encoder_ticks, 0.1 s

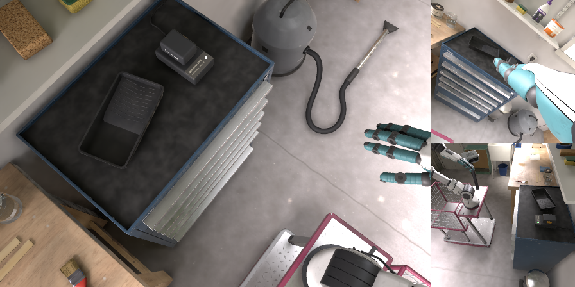R joints -8 -51 -23 106 -10 86 -15, 369 -249 1081, 0 0 -100, 100 0 0, 35, tips 66 96 78, 26 141 100, 4 151 104, -17 141 102. Camera 543 66 1673, 21 -24 -95, -78 -63 -1
1957,1472,1790,3251,1937,3021,1876,35,66,96,78,26,141,100,4,151,104,-17,141,102

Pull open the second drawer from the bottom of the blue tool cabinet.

1958,1471,1790,3251,1937,3021,1876,26,59,101,77,26,129,107,4,145,109,-17,140,102
